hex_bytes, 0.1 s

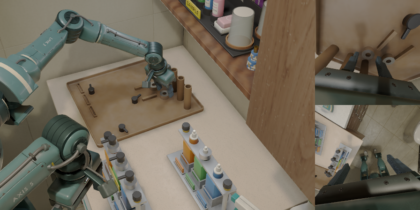R -161 710 472, 0 100 0, -39 0 -92, 110. L 10 1027 1205, 18 97 19, -71 0 70, 51. Base. Camera 1063, -1 67 74, 100 2 0

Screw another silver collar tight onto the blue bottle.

80080080080080080000080F806820800800800897800800800
